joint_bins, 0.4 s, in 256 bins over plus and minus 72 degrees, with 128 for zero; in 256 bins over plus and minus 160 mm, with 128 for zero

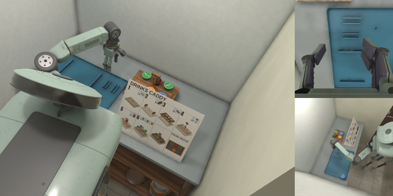R joints -59 111 83 93 68 95 63, 737 77 173, 1 -1 -100, -99 17 -1, 79. Torso joints 618. Base. Camera -225 -311 1219, 61 9 -79, 30 -94 13

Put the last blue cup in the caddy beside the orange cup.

107 125 124 134 130 130 143 168 128 128 128 128
